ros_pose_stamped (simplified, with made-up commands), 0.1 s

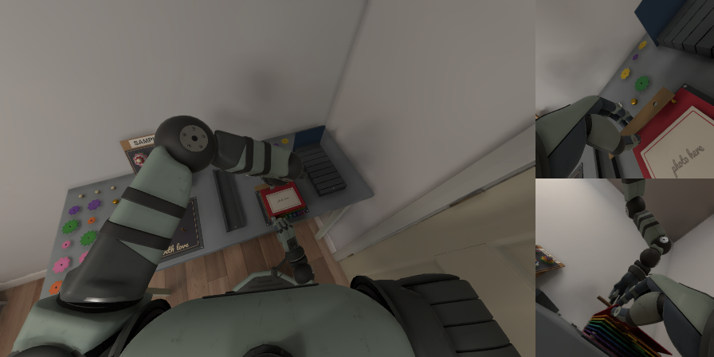R 348 -51 55, 89 40 -22, 24 0 97, 0, tips 13 32 105, 14 46 105, 6 38 53, -8 36 47. L 478 -51 86, -9 0 -100, -95 -29 9, 17, tips 12 -23 104, 20 -52 106, 5 -53 105, -9 -34 52. Base. Head -6 57. Camera 123 -8 684, 53 -5 -84, -10 -99 0
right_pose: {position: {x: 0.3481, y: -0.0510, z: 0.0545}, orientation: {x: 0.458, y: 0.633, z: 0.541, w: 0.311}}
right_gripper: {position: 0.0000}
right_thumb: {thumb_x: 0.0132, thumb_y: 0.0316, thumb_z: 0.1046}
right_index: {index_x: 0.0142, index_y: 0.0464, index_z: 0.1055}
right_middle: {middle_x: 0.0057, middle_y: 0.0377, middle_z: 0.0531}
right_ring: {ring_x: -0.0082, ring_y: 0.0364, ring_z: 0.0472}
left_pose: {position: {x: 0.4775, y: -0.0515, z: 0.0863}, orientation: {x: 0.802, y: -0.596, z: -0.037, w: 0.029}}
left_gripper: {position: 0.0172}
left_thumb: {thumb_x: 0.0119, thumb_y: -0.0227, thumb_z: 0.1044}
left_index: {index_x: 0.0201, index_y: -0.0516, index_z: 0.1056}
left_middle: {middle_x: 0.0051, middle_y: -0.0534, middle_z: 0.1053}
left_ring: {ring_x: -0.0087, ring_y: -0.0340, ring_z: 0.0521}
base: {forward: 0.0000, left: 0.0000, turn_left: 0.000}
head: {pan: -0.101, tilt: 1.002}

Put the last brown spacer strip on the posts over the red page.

right_pose: {position: {x: 0.3307, y: -0.0551, z: 0.0558}, orientation: {x: 0.458, y: 0.636, z: 0.541, w: 0.306}}
right_gripper: {position: 0.0043}
right_thumb: {thumb_x: 0.0131, thumb_y: 0.0270, thumb_z: 0.1046}
right_index: {index_x: 0.0131, index_y: 0.0519, index_z: 0.1055}
right_middle: {middle_x: 0.0057, middle_y: 0.0357, middle_z: 0.0571}
right_ring: {ring_x: -0.0082, ring_y: 0.0354, ring_z: 0.0512}
left_pose: {position: {x: 0.4932, y: -0.0672, z: 0.0704}, orientation: {x: 0.800, y: -0.597, z: -0.040, w: 0.033}}
left_gripper: {position: 0.0022}
left_thumb: {thumb_x: 0.0131, thumb_y: -0.0281, thumb_z: 0.1033}
left_index: {index_x: 0.0196, index_y: -0.0488, index_z: 0.1049}
left_middle: {middle_x: 0.0050, middle_y: -0.0521, middle_z: 0.1048}
left_ring: {ring_x: -0.0087, ring_y: -0.0340, ring_z: 0.0525}
